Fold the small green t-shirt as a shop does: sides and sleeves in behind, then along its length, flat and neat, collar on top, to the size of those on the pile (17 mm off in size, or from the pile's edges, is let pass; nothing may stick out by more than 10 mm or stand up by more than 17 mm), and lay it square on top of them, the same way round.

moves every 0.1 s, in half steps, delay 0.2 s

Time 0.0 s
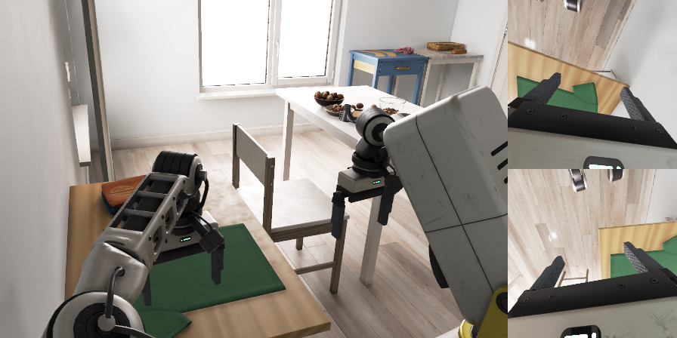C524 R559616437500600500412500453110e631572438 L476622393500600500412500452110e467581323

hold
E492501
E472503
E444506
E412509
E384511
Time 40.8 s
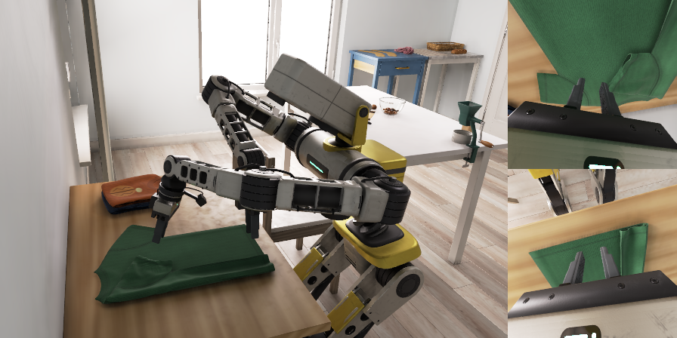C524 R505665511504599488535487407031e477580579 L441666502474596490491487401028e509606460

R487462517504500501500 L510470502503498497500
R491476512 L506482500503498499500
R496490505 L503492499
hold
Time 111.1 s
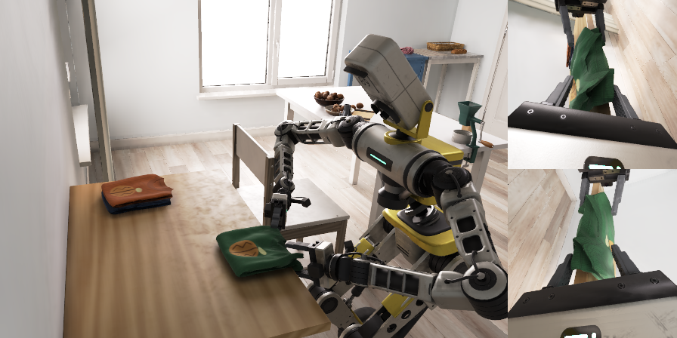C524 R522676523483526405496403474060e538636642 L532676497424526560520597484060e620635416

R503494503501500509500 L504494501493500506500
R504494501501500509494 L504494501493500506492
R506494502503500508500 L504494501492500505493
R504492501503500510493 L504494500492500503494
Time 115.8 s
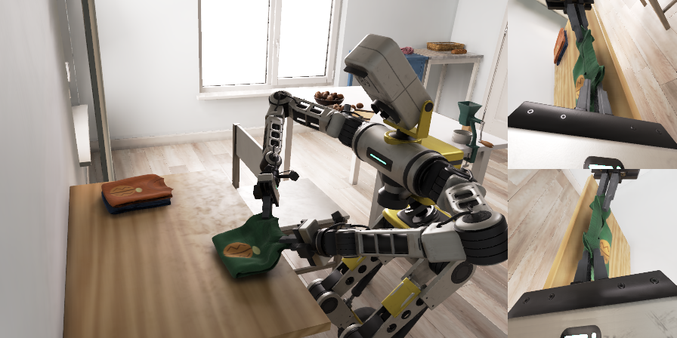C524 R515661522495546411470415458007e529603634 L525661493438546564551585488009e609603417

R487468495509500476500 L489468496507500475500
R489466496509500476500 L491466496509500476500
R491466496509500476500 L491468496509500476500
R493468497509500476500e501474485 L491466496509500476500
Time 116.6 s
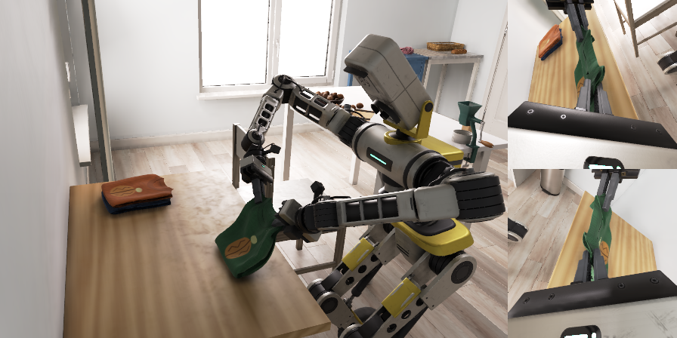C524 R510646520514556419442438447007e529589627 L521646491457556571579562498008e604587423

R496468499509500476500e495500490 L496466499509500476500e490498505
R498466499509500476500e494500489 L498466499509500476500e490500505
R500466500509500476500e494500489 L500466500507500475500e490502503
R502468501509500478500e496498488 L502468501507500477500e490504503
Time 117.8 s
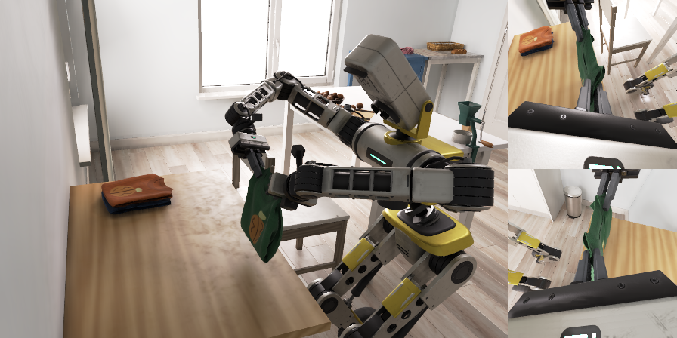C524 R511625520534558426425469441007e529585622 L522625491478558578595531504008e602584426

R506482502 L504480501
R506482502 L504484501
R504484501 L504486501
R502488501 L504488501
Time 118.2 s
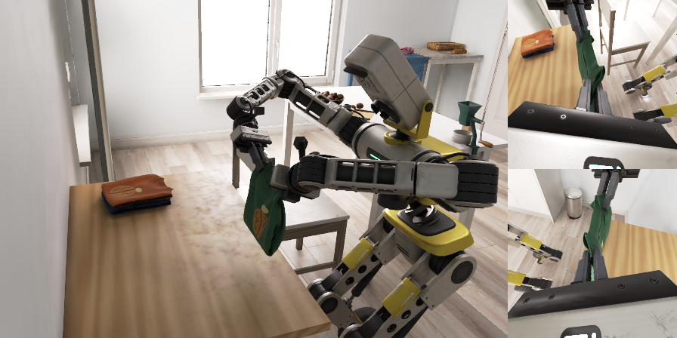C524 R512621521534558426425469441007e530584623 L523621492478558578595531504008e603583426

R502494501
L500498500
hold
hold
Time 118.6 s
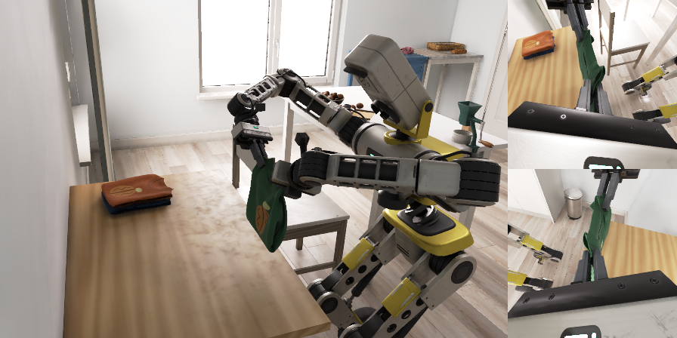C524 R513620521534558426426469441007e530583623 L523620492478558578595531504008e604582426

hold
hold
hold
hold
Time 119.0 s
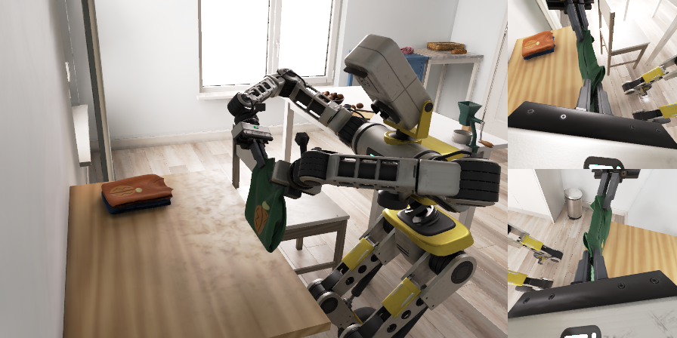C524 R513620521534558426426469441007e530583623 L523620492478558578595531504008e604582426

hold
hold
hold
hold
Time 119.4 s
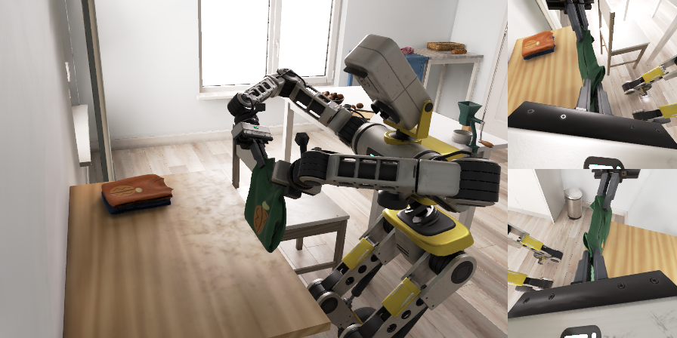C524 R513620521534558426426469441007e530583623 L523620492478558578595531504008e604582426

hold
hold
hold
hold
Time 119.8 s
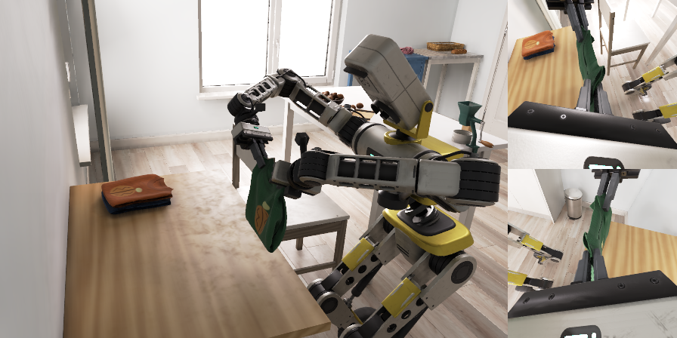C524 R513620521534558426426469441007e530583623 L523620492478558578595531504008e604582426

Le500490504
R500492500e501484498 L500490500e500482504
R499476502e503470499 L500476500e499472502
R500460500e501460498 L500460500e500462500
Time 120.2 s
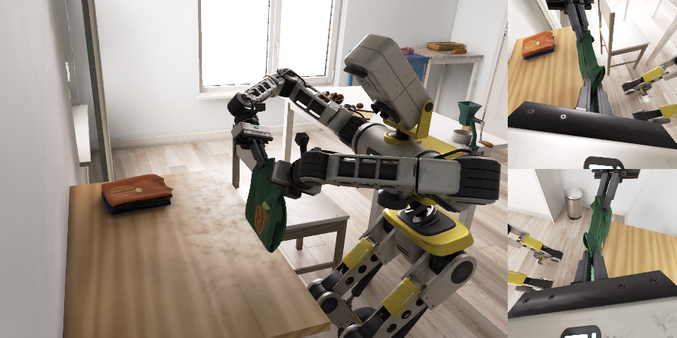C524 R513619521534558426425469441007e530582623 L523619492478558578595531504008e604580426

R500450500e501456498 L500452500e500456500
R500448500e501454498 L500448500e502454501
R500452500e501456498 L500452500e502456501
R500464500e500460500 L500462500e500460500
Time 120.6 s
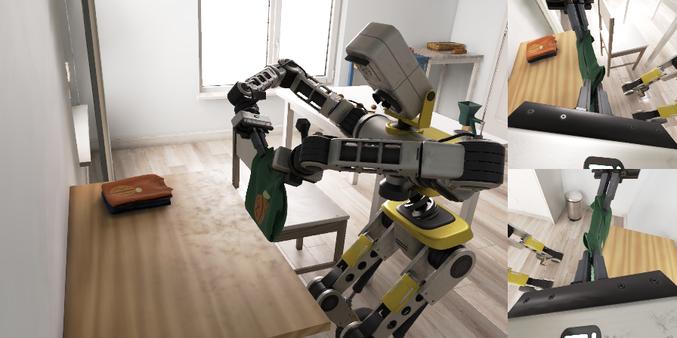C524 R513609521534558426426469441007e531572623 L523609492478558578595531504008e604571427

R500480500e497468501 L500480500499500497500e499468497
hold
hold
hold
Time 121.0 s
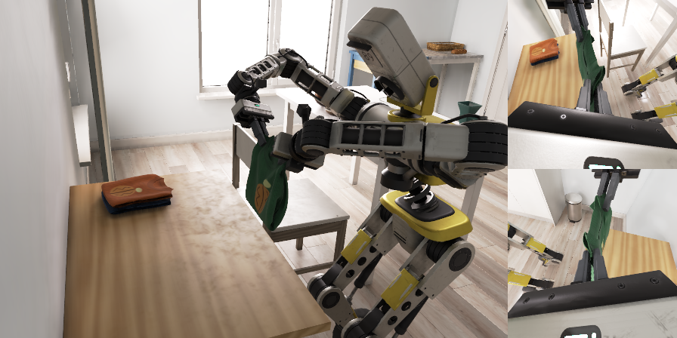C524 R513603521534558426426469441007e530566623 L523603492478558578595530504008e603565426

hold
hold
hold
B500500498
B500500491
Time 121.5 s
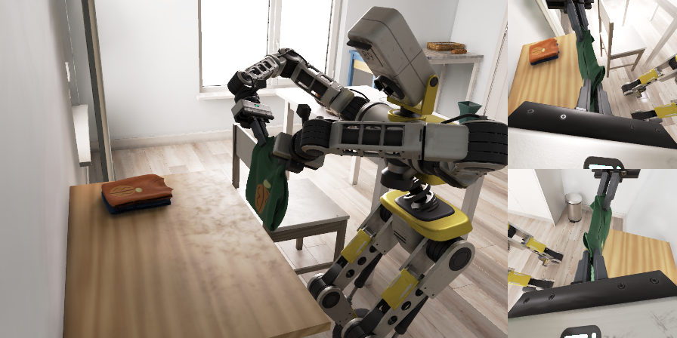C524 R513603521534558426425469441007e530566623 L523603492478558578595530504008e603565426

B500500482
L500500500500500500500 B500500473
R499500502 L499500502 B500500464
B500500456
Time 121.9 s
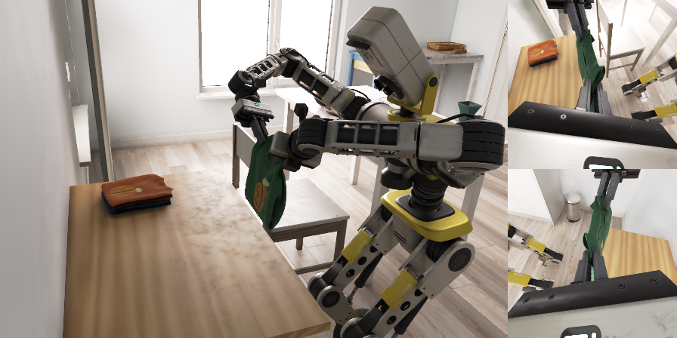C524 R512603525532558425423469444007e534566628 L521603496481558579595530501008e598565427

B500500449
R501500502 B500500442
B500500436
R500498502 B500500431
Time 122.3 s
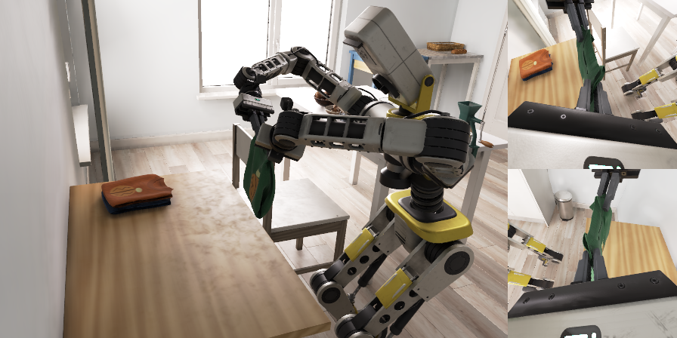C524 R510604541521558421416469455007e549566640 L515604510492558581594530487008e580565432

B500500427
B500500424
L500498502 B500500422
B500500420
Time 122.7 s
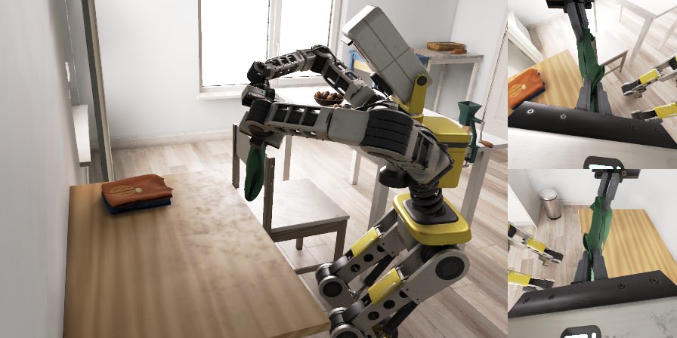C524 R512603565503558419408469474007e572566654 L511604534510558581589530467008e556565444

B500500419
B500500420
B500500423
B500500426
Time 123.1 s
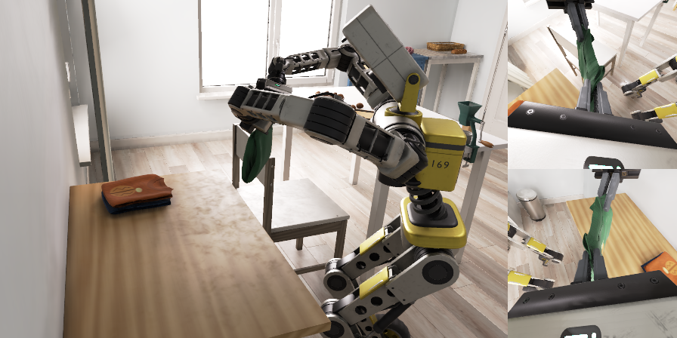C524 R521603591483558420405469498007e600566662 L511603562530558576578530446008e533565463

L501500497 B500500429
B500500434
B500500440
B500500446
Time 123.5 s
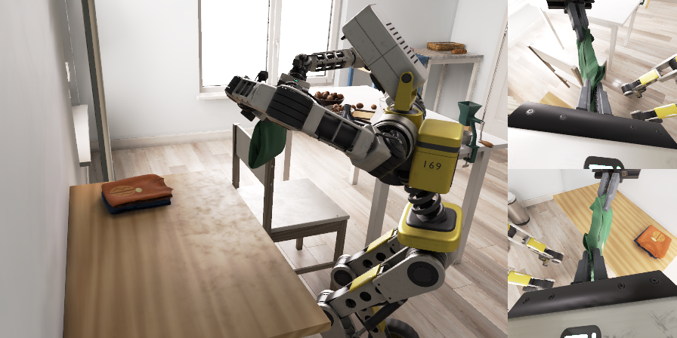C524 R534603612466558426407469519007e627566664 L518603585546558567564530430008e518565484

B500500453
B500500461
R499500498 L499500498 B500500469
B500500477
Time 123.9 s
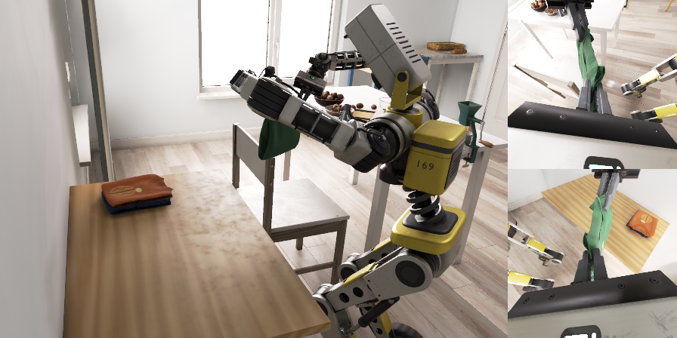C524 R546603625454558433411469534007e644566662 L526603601556558559552530420008e510565500

B500500486
R499500498 L499500498 B501500495
B510500500
L499500499 B524500501
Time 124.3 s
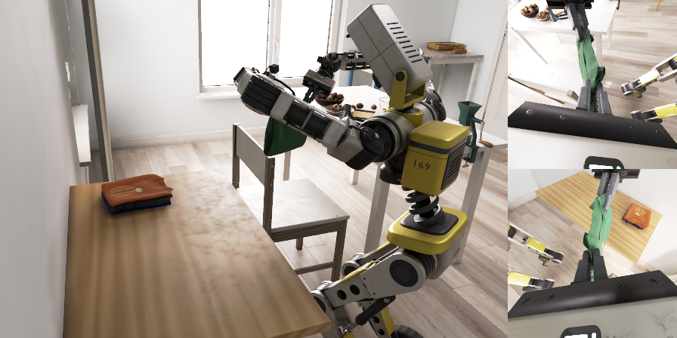C524 R551603629450558436413469539007e650566660 L530603607559558555547530417008e508565505

B539500501
B549500500
B554500500
B554500500
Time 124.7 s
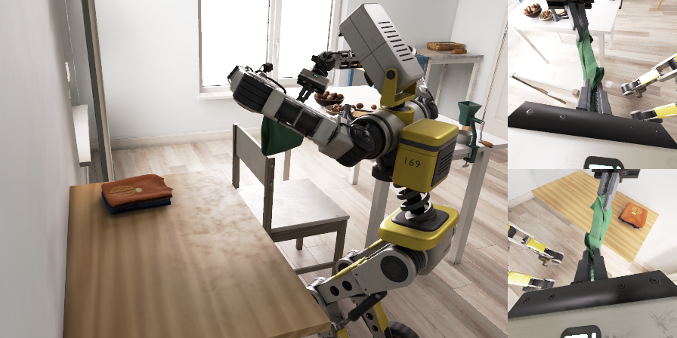C524 R541603637450558436413469539007e638566670 L521603614559558556548530418008e497565515

B549500500
B538500500
B524500500
B509500501
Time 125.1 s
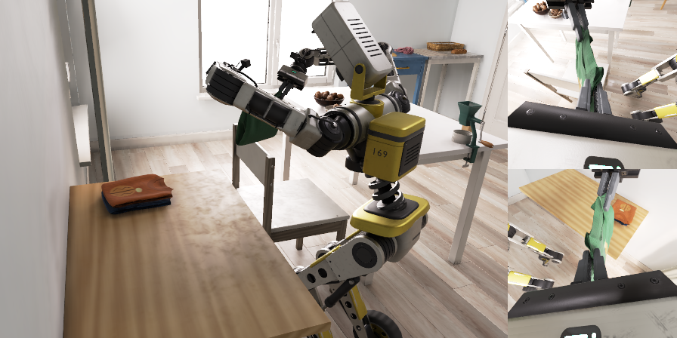C524 R524604652451558435413469539007e622566685 L503604630559558556548530417008e481565529

B501500505
B500500512
B503500521
B506500529
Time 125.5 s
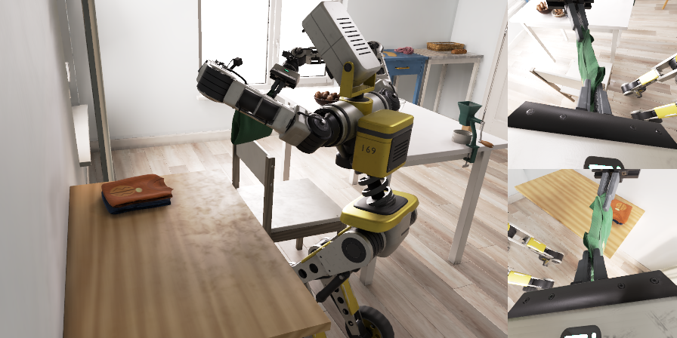C524 R520603654451558435413469538007e618566687 L500603631559558556548530418008e480565529

L499500498 B509500537
L499500498 B510501544
R497500500 B511501551
L499500498 B513501557
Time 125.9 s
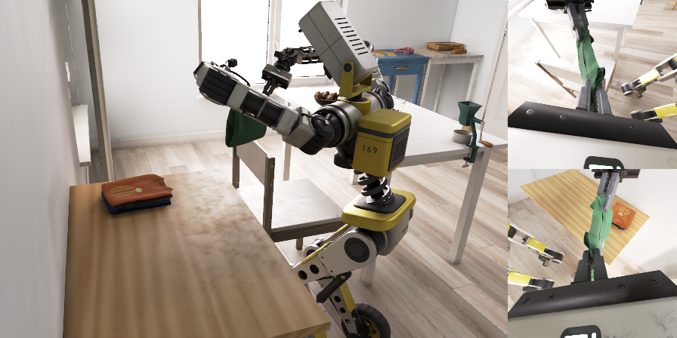C524 R510603649458558430409469529007e602566691 L492603624553558562556530423008e482565519

L499500498 B514500563
B514500567
B515501572
B516502575
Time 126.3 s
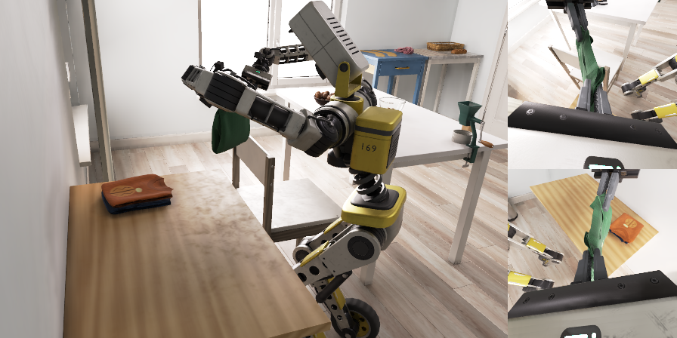C524 R492603636471558424406469512007e574566695 L479604608541558570569530435008e489565502

R499500498 B517501578
B517501580
L500498500500498500500 B517501581
B517502581
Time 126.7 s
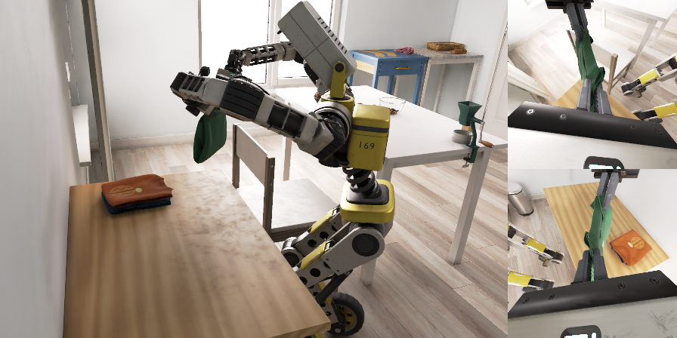C524 R474603615490558419405469490007e539566691 L467603585523558578583530453008e502565484

B517501581
R500500500 B517501579
B516501576
B516501573
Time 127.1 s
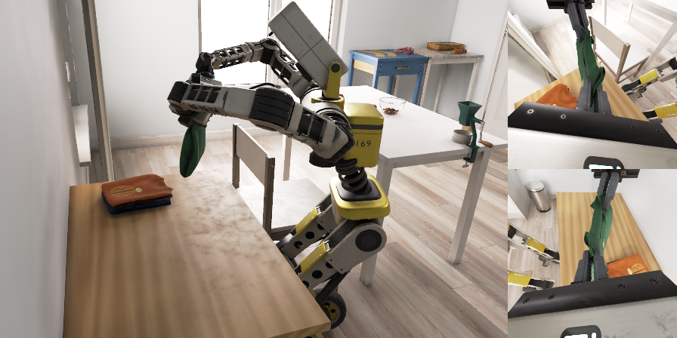C524 R460603588510558419411469467007e504566678 L461603558502558581592530475008e520565469

B515501569
B514501564
B512501559
B511501553
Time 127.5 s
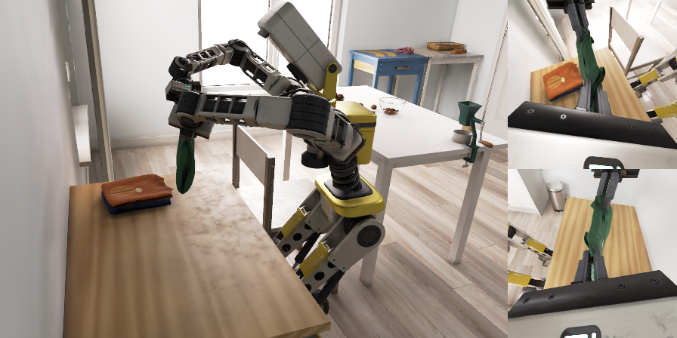C524 R453603563528558423420469448007e478566661 L461603533485558580595530496008e538565460

B510500546
R499500502 L499500502 B508500539
B507500532
B505500524
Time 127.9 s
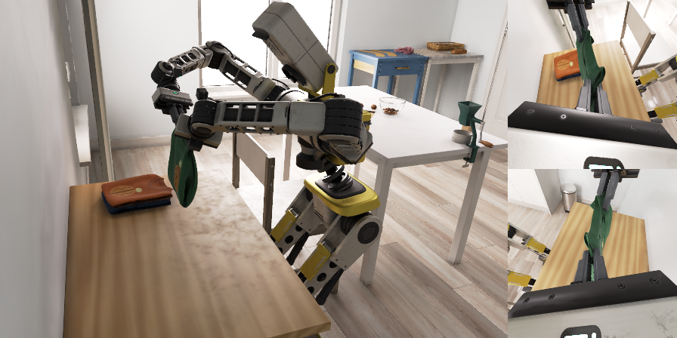C524 R452603544539558429429469436007e462566646 L465603516472558576595530511008e551565456

R499500502 B503500516
L499500502500502500500 B501500507
hold
R499500502
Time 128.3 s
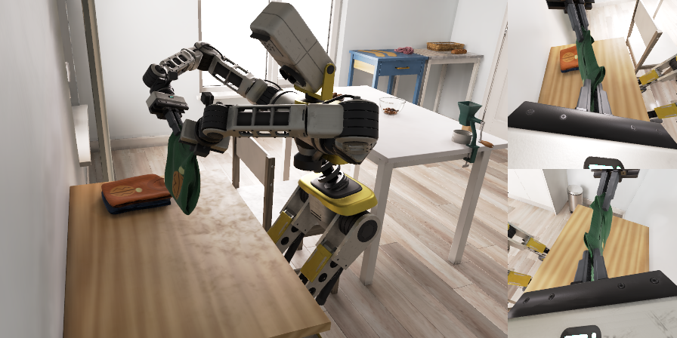C524 R453603537544558431434469432007e457566641 L467603510467558574594530517008e555565455

hold
hold
hold
hold
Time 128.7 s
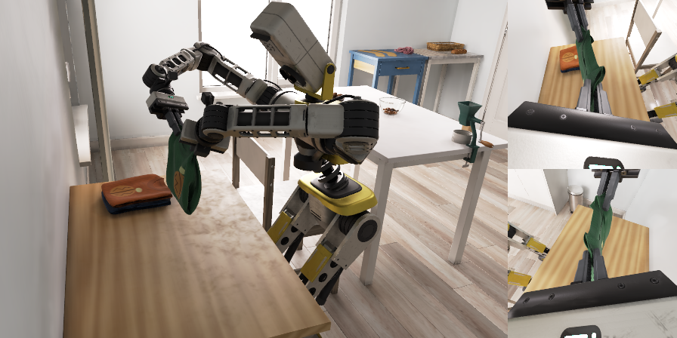C524 R453603537544558431434469432007e457566641 L467603510468558575594530516008e555565455

E488498
E461494
E430490
E410487
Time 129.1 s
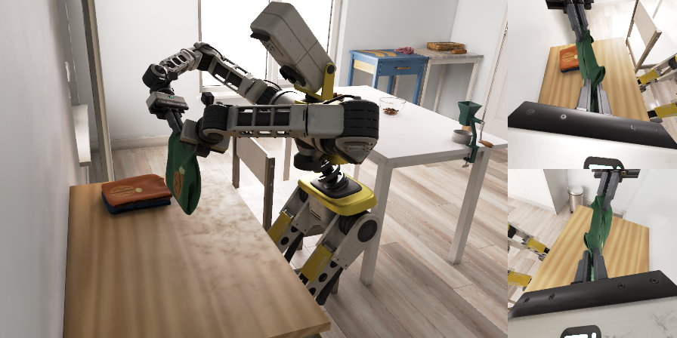C524 R453603537544558431434469432007e457566641 L467603510468558575594530516008e555565455

E411487
E434490
hold
hold
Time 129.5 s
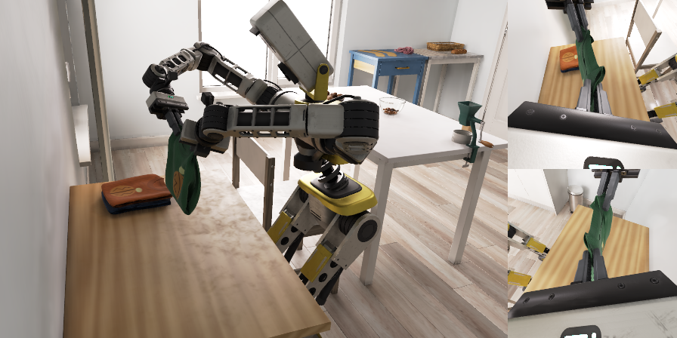C524 R453603537544558431434469432007e457566641 L467603510468558575594530516008e555565455

hold
hold
hold
hold
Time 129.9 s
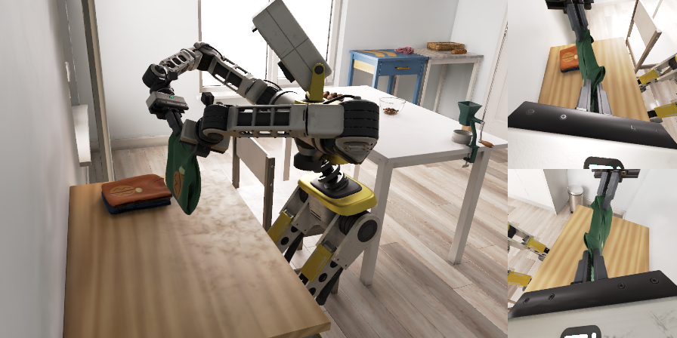C524 R453603537544558431434469432007e457566641 L467603510468558575594530516008e555565455

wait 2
R498500502 L498500502
R494502506500500502500 L494502506500500502500
R486504510498500504500 L486502510498500504500
R482504514498500504500 L482504514498500504500
R476506517498500504500 L476504517498498506500
R469506521496498506500 L471506521496498506500
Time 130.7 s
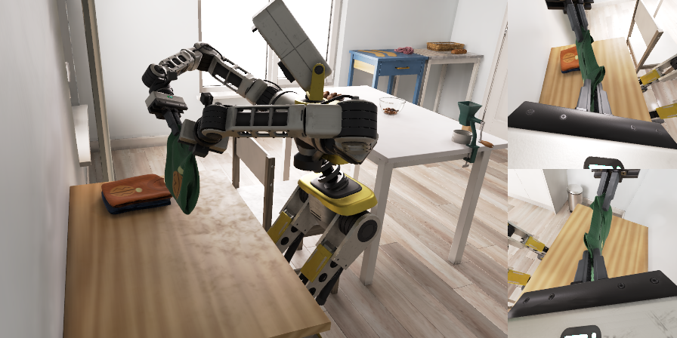C524 R451604538542558431434467432007e457567642 L465604511467558574593532516008e553565456

R465506525496498508500 L465508525496500508500
R461508529496500510500 L461508527496500510500
R457510531496500510500 L457508529494498510500
R453510533494500510500e502512514 L455510533494498510500e459492523
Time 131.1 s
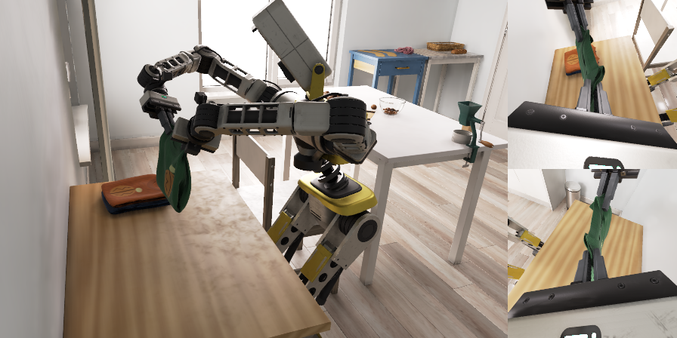C524 R444605543540558429436462433007e457571646 L458606516464559573592537515008e546565458

R449512535494498512500 L451512537494500512500e457496525
R449510537494498514500 L449510537494500512500e455500527
R447512539494500512500 L447510539494498512500e453502529
R445512539494500512500 L445512541494498514500e453504531
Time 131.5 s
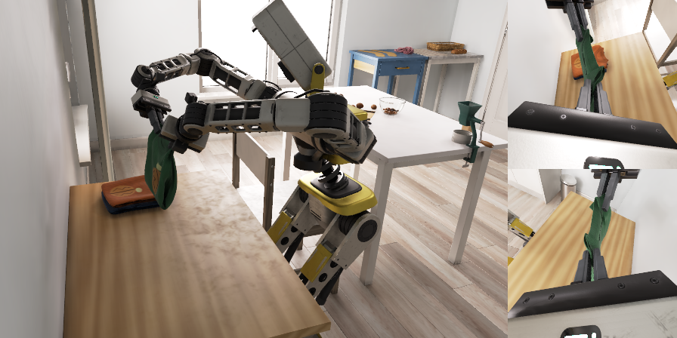C524 R433608551535558427440454434007e457574649 L448608524459559570588545513008e536564464

R443512541494500514500 L443512541494498514500e453506533
R441512541494500514500 L441512541494498514500e453508537
R443514543494500514500 L443512541494500514500e453510539
R443514541494500514500 L443512541494500514500
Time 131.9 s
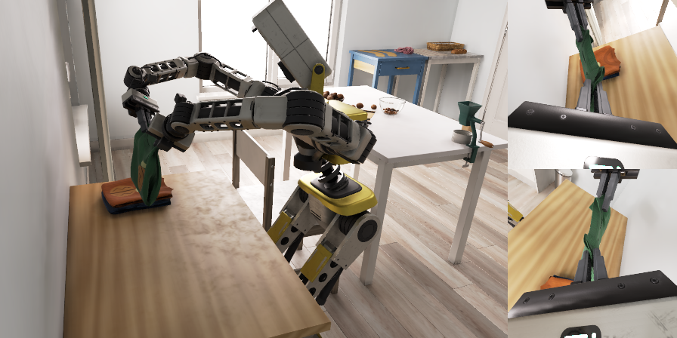C524 R421610560530557424445445437007e457578651 L435610533453558566583554512008e526566472

R443512541494500514500 L443512541494498514500
R443512539494498512500 L445512541492498514500
R445512539494498512500 L447510539494498514500
R447510537494500512500 L447510537494498514500
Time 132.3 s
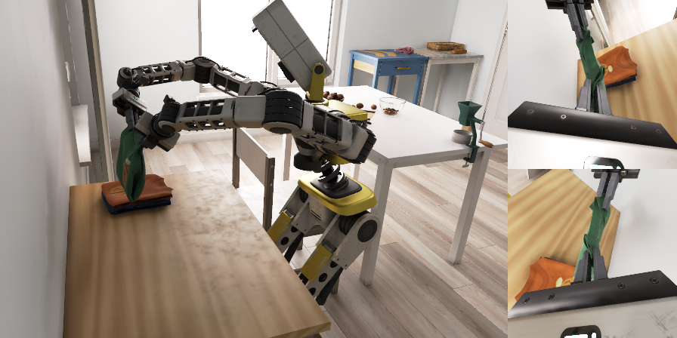C524 R408613569524556421451437440007e455582651 L422613542447557563577563509008e516569481

R449510535494500512500 L451512535494500512500
R453510533494500512500 L453510535494500510500
R457510531494500510500 L457510531496498510500
R459508529496500510500 L461508529496498510500
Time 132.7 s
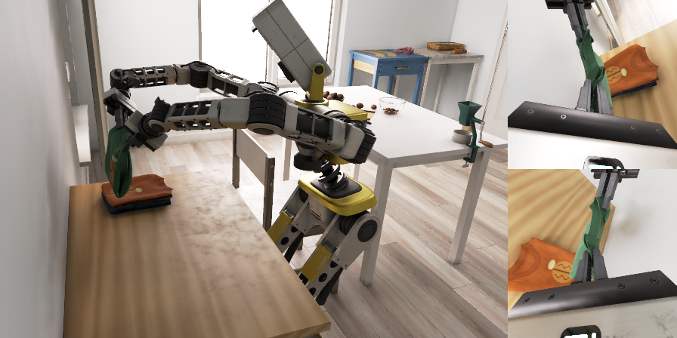C524 R396616577520554418457430443007e452586647 L411616550442555560571570506008e508574491

R463508525496500508500 L463506525496500510500
R469506521496500508500 L467506521496500508500
R474506517498500506500 L474506517496498506500
R480504514498500504500 L482504516498498506500
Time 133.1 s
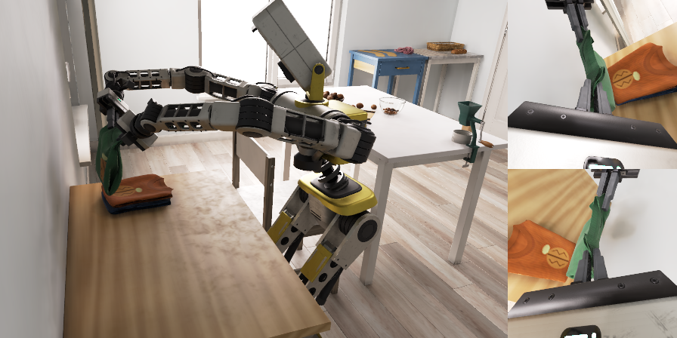C524 R388618583517552416462425446006e449589641 L403618557438553558567575503008e503579500

R486502510498500504500 L486502510
R492502506 L490500506498500504500
L496500502
R498500500
